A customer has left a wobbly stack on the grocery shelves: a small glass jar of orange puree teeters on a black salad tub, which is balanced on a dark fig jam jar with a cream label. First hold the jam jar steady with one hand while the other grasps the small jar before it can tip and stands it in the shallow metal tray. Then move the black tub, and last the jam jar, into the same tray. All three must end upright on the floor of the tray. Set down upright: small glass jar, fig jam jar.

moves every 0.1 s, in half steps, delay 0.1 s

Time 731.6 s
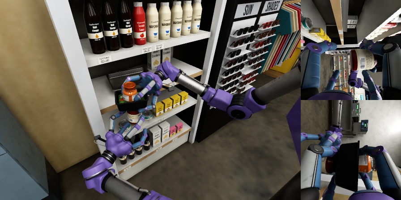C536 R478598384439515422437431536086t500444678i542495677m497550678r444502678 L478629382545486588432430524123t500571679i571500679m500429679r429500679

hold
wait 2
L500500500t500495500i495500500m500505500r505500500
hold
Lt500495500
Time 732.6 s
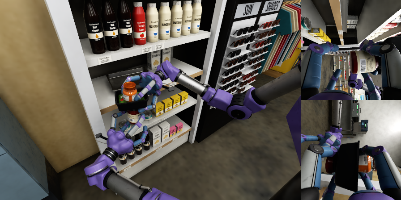C536 R478598384439516422437431536086t500444678i542495677m497550678r444502678 L478629384545486588432430524107t500563679i564500679m500436679r436500679

Lt500495500i495500500m500505500r505500500
Lt500494500i494500500m500505500r506500500
Lt500499500i494500500m500506500r501500500
Li494500500m500506500
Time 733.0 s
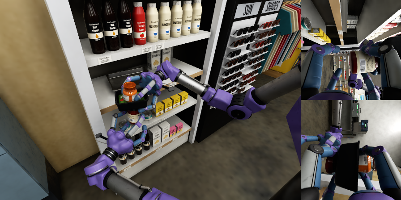C536 R478598384439516422437431536087t500444678i542495677m497550678r444502678 L478629384545486588432430524097t500558679i558500679m500442679r440499679

Li494500500m500506500
Li494500500m500506500
Li494500500m500506500
Li494500500m500506500
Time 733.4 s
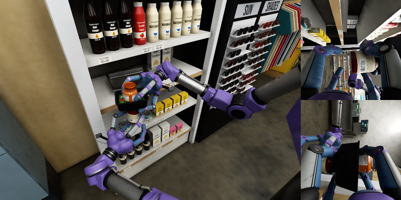C536 R478598384439516422437431536086t500444678i542495677m497550678r444502678 L478629384545486588432430524091t500559679i551500679m500449679r439499679

Li494500500m500506500
Li494500500m500506500
Li494500500m500506500
Li494500500m500506500
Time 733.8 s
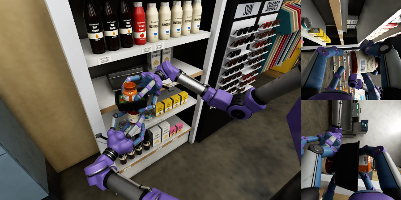C536 R478598384439516422437431536086t500444678i542495677m497550678r444502678 L478629384545486588432430524084t500560679i544500679m500456679r439500679

Li494500500m500506500
Li494500500m500506500
Li494500500m500506500
Li494500500m500506500
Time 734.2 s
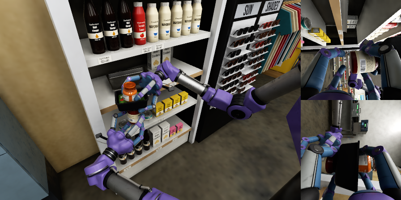C536 R478598384439516422437431536086t500444678i542495677m497550678r444502678 L478629384545486588432430524077t500560679i537500679m500463679r439500679

Li494500500m500506500
Li494500499m500506499
Li494500499m500506499
Li494500500m500506500
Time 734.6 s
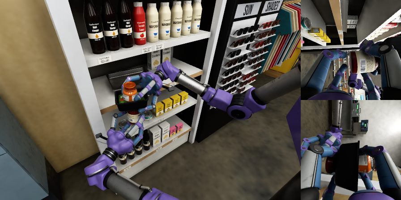C536 R478598384439516422437431536086t500444678i542495677m497550678r444502678 L478629384545486588432430524071t500560679i530500679m500469679r439500679

Li495500500m500505500
Li495500500m500505500
Li494500500m500505500
Li495500500m500505500
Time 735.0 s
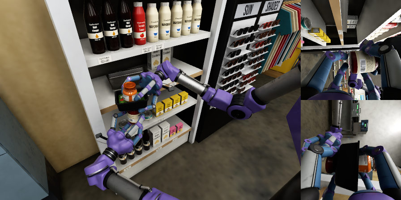C536 R478598384439516422437431536086t500444678i542495677m497550678r444502678 L478629384545486588432430524065t500559679i524500679m500475679r439500679

Li495500500m500505500
Rt499525491i478521489m519472488r532481487 Li494500500m500506500
Li494500500m500506500
Li494500500m500506500
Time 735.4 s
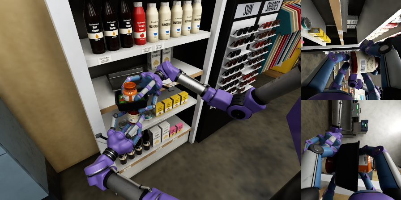C536 R478598384439516422437431536086t500444678i542495677m498550678r444502678 L478629384545486588432430524058t500559679i517500679m500482679r439500679

Li494500499m500506499
Li498500499m500506499
Lt500493498i492500495m500508495r509500498
Lt500484496i481500488m500518488r522501494
Lt500475492i471500480m499528479r534501489
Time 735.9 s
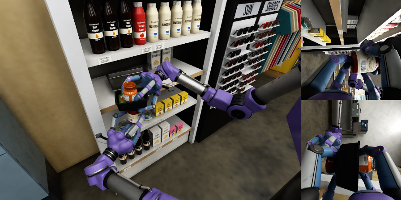C536 R478598384439515422437431536086t500444678i542495677m498550678r444503678 L478629384545486588432430524052t500559679i513500678m500487679r441499679

Lt500474492i471501479m499529479r534502489
Lm500527480
Li473501481r531505490
Lm500527481r531506490
Lm500528480r531507490
hold
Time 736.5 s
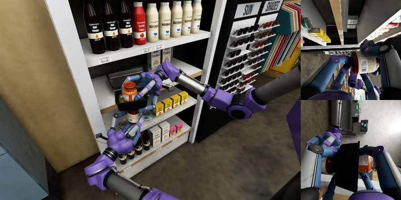C536 R478598383439515422437431536086t500444678i542495677m498550678r444503678 L478629384545486588432430524047t500556678i510500677m500490677r445497678

hold
R500502500t500513497i488510496m507484496r518491496
Rt500499500i499500500m500499500r501500500 Li474500481m500528479r531508489
Rt500498500i502500500m500502500r498500500
Rt500496500i504501500m501504500r496499500
Rt500490500i518503501m503515500r490498500 Lr530509490
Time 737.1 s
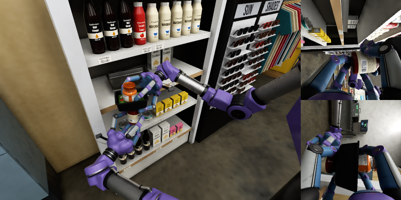C536 R478598383439515422437431536089t500442678i543493677m496551678r442503679 L478629384545486588432430524047t500556678i510500677m500490677r445497678

Rt500482500i532505501m504524500r482497500
Rt500483500i528505501m503520500r487498500 Li474500482r530510490
Rt500495500i515503500m501510500r494499500
Rt500503501i503502500m500501500
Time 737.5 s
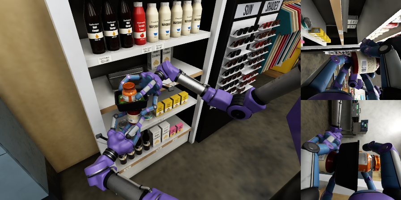C536 R478598383439515422437431536126t500426678i569498679m500571678r428501679 L478629384545486588432430524047t500556678i510500677m500489677r445497678

Li475499482m500529478r530511490
Rr501499500
hold
R506498507 Lr530512490
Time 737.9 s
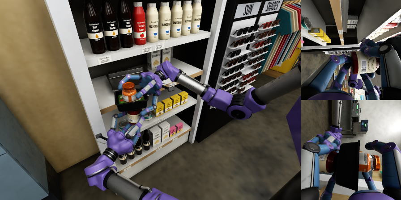C536 R478598383439515422437431536124t500428679i572500678m500572678r428500679 L478629384545486588432430524047t500556678i510500677m500489677r445497678

R516498520
R527500534
R533502542 Lt500475491i475498482m500528479r531513489
R537500547
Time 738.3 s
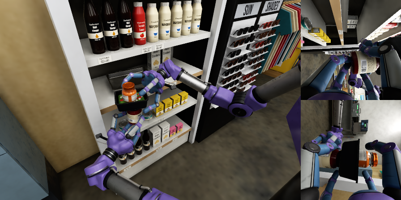C536 R483598390439516422437431536124t500428679i572500678m500572678r428500679 L478629384545486588432430524047t500556678i510500677m500489677r445497678

R538498551 Lt500476492i475498483m500527480
R539498553500502500500t500505500i495500500m500495500r505500500
R544496558
R533482540501510498500t500505500i495500500m500495500r505500500 Lt500477493r531515489
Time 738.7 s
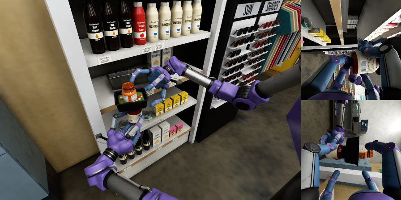C536 R491597401438516423437431536118t500432679i569500679m500569678r431500679 L478629384545486588432430524047t500555678i510499677m500489677r445497678

R508460506505524494500t500503500i495500500m500495500r505500500
R492444473506532492500t500509499i487500499m500487499r513500499
R495440464506536492500t500503500i496500500m500496500r505500500
R504442465504536493500t500498500i502500500m500502500r498500500 Li476498484m500528479r531515489
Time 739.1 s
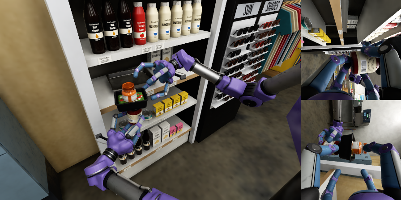C536 R491588399425522438442433546101t500439679i560500678m500560678r440500678 L478629384545486588432430524047t500555678i510500677m500489677r445497678

R511440467504536493500i506500501m500506501
R511442466505536494500t500497500 Li476497483
R507446460504536499500 Li476497484m500527481r531516489
R500454456503534503500 Li476497483m500528479
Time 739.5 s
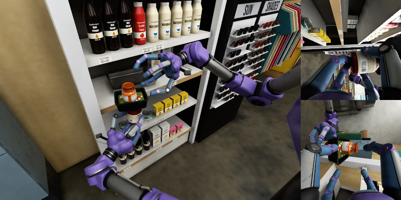C536 R493576393413528460452434558112t500434679i565500679m500565679r435500678 L478629384545486588432430524047t500555678i510499677m500489677r445497678

R494464458501530504500 Li472501479r531514489
R491474463499524504500 Lm500525483r531516490
R494482473501518504500 Li472498479m500528479r531516489
R499490482501510504500
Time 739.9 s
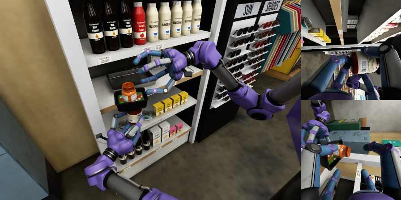C536 R491571386406525475465432564112t500434679i565500679m500565679r435500678 L478629384545486588432430524047t500556678i510500677m500489677r444497678

R500496492501504502500 Li472500479r532514489
hold
hold
hold
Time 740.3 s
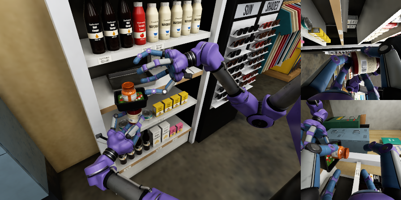C536 R491570385405524478467432565112t500434679i565500679m500565679r435500678 L478629384545486588432430524047t500556678i510500677m499489677r444498678

R489502499
R474506497
R457510494
R448514493
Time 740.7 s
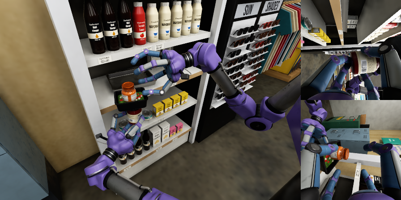C536 R487571385405524478467431565112t500434679i565500679m500565679r435500678 L478629384545486588432430524047t500556678i510500677m499489677r444498678

R447514491
R452512491
R460508491
R471508492
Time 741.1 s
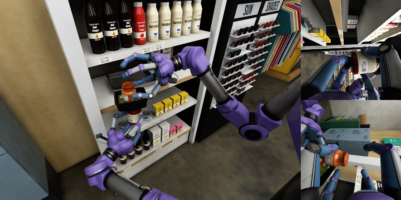C536 R475574383406524478467432565112t500434679i565500679m500565679r435500678 L478629384545486588432430524047t500556678i510500677m499489677r444498678

R484504496
hold
hold
Rt500506500i494500500m500494500r506500500
Rt500512500i488500500m500488500r512500500
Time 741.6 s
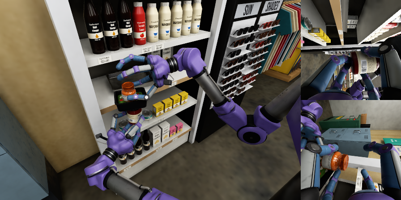C536 R473574382406524478467431565112t500434679i565500679m500565679r435500678 L478629384545486588432430524047t500556678i510500677m499489677r444498678

Rt500512500i488500500m500488500
Rt500512500i488500500m500488500r512500500
Rt500497500i487500500m500487500r512500500
Ri487500500m500487500r511500500
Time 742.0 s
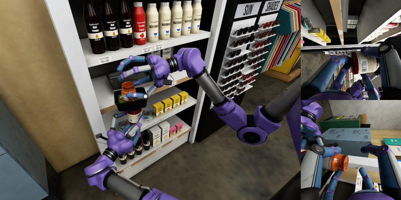C536 R473574382405524478467432565087t500447679i554500679m500554679r446500679 L478629384545486588432430524047t500556678i509500677m499490677r444498678

Ri487500500m500487500r512500500
Ri493500500m500489500r512500500
Ri494500500m500494500r505500500
Ri495500500m500496500r506500500
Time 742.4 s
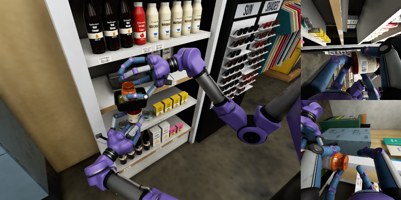C536 R473574382405524478467432565077t500441679i539500679m500537679r460500679 L478629384545486588432430524047t500556678i510500677m499490677r444498678

Rt500503499i496500498m500497498r503500498
Rt500506499i493500497m500493497r508499497
Rt500510498i490500495m500489495r512499495 Lr531515489
hold
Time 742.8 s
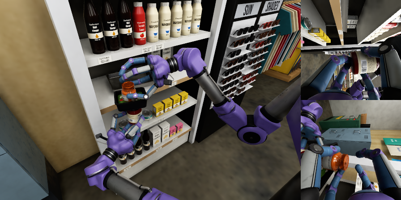C536 R473574382405524478467432565072t500442679i534500678m500533678r462501679 L478629384545486588432430524047t500556678i509500677m499490677r444498678

Rt500509498i493500497m500493497r511498496
Rt500508498i496500499m500496499r509498497
hold
Ri498500500m500498500
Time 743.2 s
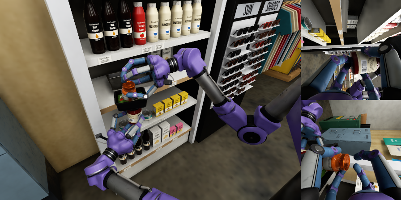C536 R473574382405524478467432565058t500446678i525500674m500524674r468504676 L478629384545486588432430524047t500556678i509500677m499490677r444498678

Rt500507499r507496498
hold
R500492500
R500478500t500508498i498500500m500498500r508495497
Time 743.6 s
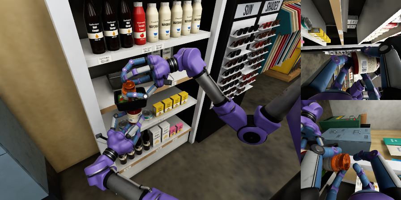C536 R473574382405524478467432565055t500448678i523500674m500522674r470505676 L478629384545486588432430524047t500556678i509500677m499490677r444498678

R500462506
R499450519500502500500t500507499i498500500m500497500r507498498
R495458547498504499500i498500500
R492486578498508499500t500507498
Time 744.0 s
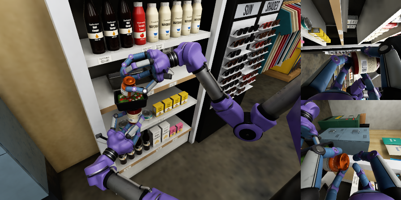C536 R473567384405524479468432566051t500450678i522500674m500520674r473503676 L478629384545486588432430524047t500556678i509500677m499490677r444498678

R491516597496510499500t500508498i498500500m500498500r507496498
R492536598496510499500i498500500
R492552594496510501500
R495566589496512501500
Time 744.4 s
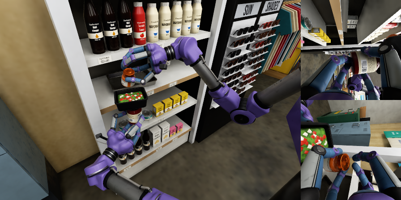C536 R471569402405525483471434569048t500451678i520500674m500518674r474505676 L478629384545486588432430524047t500556678i509500677m499490677r444498678

R497574582496512501500
R498578578498512501500
R495576581498514501500
R492570584498514499500
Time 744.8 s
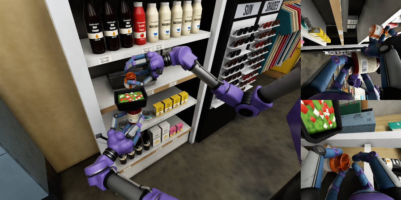C536 R470585423403524491477436573047t500451678i519500674m500518674r474505676 L478629384545486588432430524047t500556678i509500677m499490677r444498678

R487558589498514499500
R480542596496512501500
R478530601496512501500
R475520605498514499500
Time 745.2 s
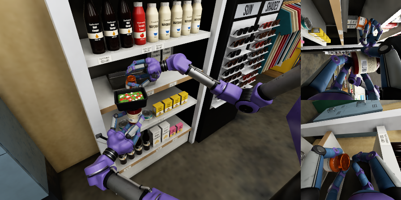C536 R467596440403524497482438577047t500451678i519500674m500518674r474505676 L478629384545486588432430524047t500556678i509500677m499490677r444498678

R473518604498514499500
R472522602498512501500
R471528600498512501500
R469532601498512499500
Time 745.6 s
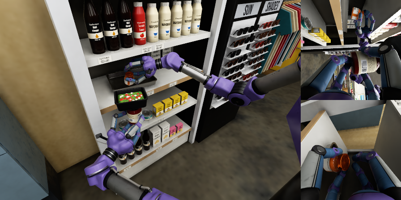C536 R461601465403524505489440579047t500451678i519500674m500518674r474505676 L478629384545486588432430524047t500556678i509500677m499490677r444498678

R468528597496512499500r507494497
R466522596496510499500
R468510589496510499500
R469496578498508499500
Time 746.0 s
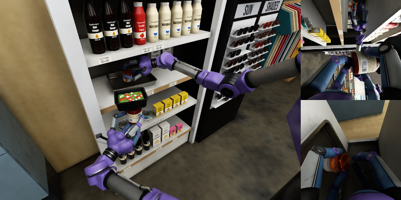C536 R456606484404524510494442581047t500451678i519500674m500518674r474505676 L478629384545486588432430524047t500556678i509500677m499490677r444498678

R475486562498506499500
R480480546498506501500
R485484527
R491492511499502498500
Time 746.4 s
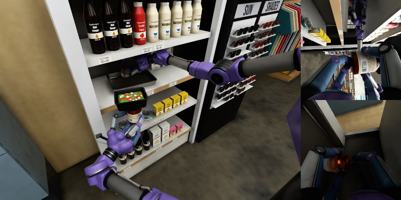C536 R451604499404524514499444583047t500451678i519500674m500518674r474505676 L478629384545486588432430524047t500556678i509500677m499490677r444498678

R496496501
hold
hold
R499500498
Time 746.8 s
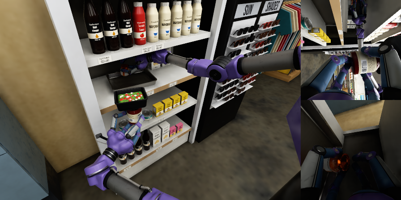C536 R450604500404525515498444583047t500451678i519500674m500518674r474505676 L478629384545486588432430524047t500556678i509500677m499490677r444498678

R499502498498500501500
R500508500496502501500
R502518501492502500500
R504528501486504502500r506493498
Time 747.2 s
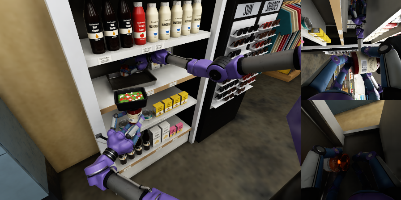C536 R450606499404525515499447585047t500451678i519500674m500518674r474505676 L478629384545486588432430524047t500556678i509500677m499490677r444498678

R502534501484504503500
R502538501484504503500
R502532501488504502500
R502526501
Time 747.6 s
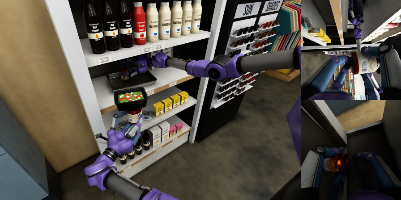C536 R450612500404525515502456590047t500451678i519500674m500518674r474505677 L478629384545486588432430524047t500556678i509500677m499490677r444498678

R502520499498500501500
R500510500
Rt500505499r504496498
Rt500501500r501498500
